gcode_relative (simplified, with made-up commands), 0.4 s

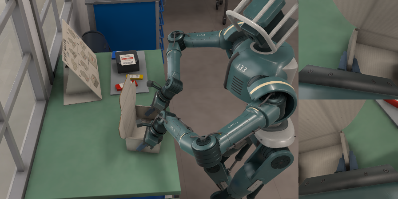R 483 -94 890, 57 -12 -81, -22 -98 -1, 9. L 527 112 877, 55 -11 -83, -21 -98 -1, 9. Base. Camera 500 1214 2044, -1 -77 -64, -100 5 -3

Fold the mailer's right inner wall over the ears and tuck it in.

T1 G91 G1 X3.0 Y-0.2 Z-20.4 A0.1 B0.1 C0.4 S8.3
T2 G91 G1 X0.0 Y0.0 Z0.0 A0.0 B0.0 C0.0 S7.0
